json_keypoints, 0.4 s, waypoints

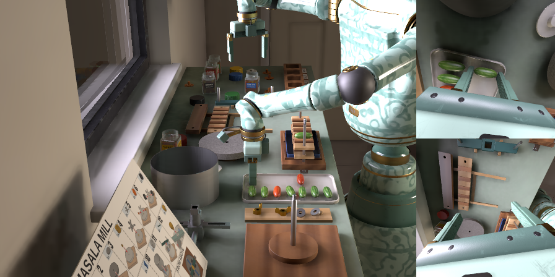R 397 -300 250, 0 1 -100, -100 1 0, 110. L 552 140 26, -1 -2 -100, -36 -93 2, 51. Base. Camera 1072 1487 774, -26 -88 -40, -95 29 -4
{"right": {"points": [397.0, -301.4, 370.3, 462.3, -301.1, 250.5, 332.3, -299.8, 250.2]}, "left": {"points": [552.5, 141.9, 145.7, 539.0, 106.8, 26.3, 564.8, 173.4, 25.1]}, "base": [0.0, 0.0, 0.000]}

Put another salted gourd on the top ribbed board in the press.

{"right": {"points": [396.9, -301.4, 370.4, 462.2, -301.0, 250.5, 332.2, -299.8, 250.2]}, "left": {"points": [551.7, 142.1, 207.0, 538.7, 108.1, 87.6, 563.6, 172.5, 86.5]}, "base": [0.0, 0.1, 0.000]}
